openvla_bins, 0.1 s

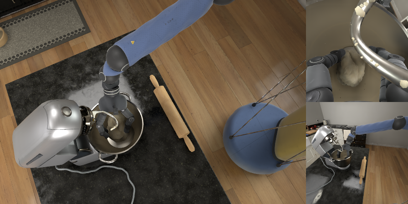R -158 120 1092, 1 86 51, -98 12 -18, 63, tips 0 -45 177, 15 40 178, -15 41 178. Camera 1186, -4 -34 -94

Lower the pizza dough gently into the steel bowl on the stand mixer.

128 128 128 129 127 127 107 128 128 128 128 128 128 128 128 128
